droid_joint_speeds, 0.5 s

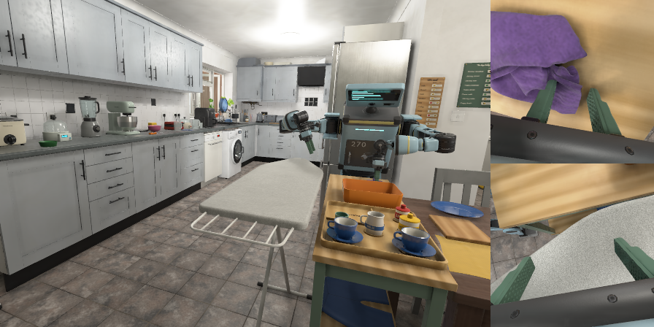R joints 113 66 -71 99 109 -91 -55, 499 -325 981, 0 39 -92, 100 0 0, 110. L joints 111 23 -97 119 70 -85 7, 407 47 817, 14 0 -99, -99 0 -14, 43. Torso joints 377. Base. Camera 2060 -177 1207, -92 -34 -20, -35 94 3

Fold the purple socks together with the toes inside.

[0.00, 0.00, 0.00, 0.00, 0.00, 0.00, 0.00, 0.00, 0.00, 0.00, 0.00, -0.06, 0.00, 0.02, -0.06, 0.83, 0.000, 0.000, 0.000, 0.000]
